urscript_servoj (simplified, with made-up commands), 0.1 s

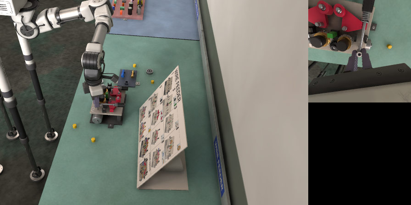R joints -8 108 93 102 74 84 -115, 608 -344 103, 1 1 -100, 39 -92 -1, 13. Torso joints 568. Base. Camera 832 -1269 1016, 2 72 -69, 100 4 7
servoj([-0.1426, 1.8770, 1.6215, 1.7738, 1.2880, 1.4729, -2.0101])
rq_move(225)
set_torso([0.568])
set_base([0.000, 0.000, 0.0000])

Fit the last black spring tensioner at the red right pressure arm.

servoj([-0.1525, 1.8762, 1.6190, 1.7853, 1.2964, 1.4619, -2.0131])
rq_move(248)
